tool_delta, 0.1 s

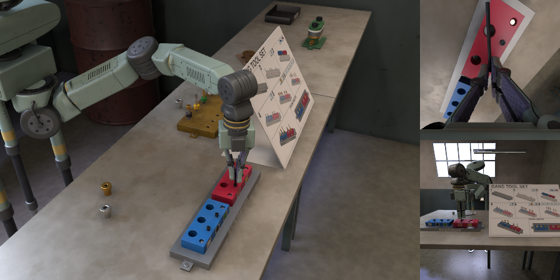R 58 676 841, 0 100 0, 100 0 5, 4. Base. Camera 767, -1 56 83, 100 1 0

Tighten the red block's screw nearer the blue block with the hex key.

R501502503500500560496 B500500500
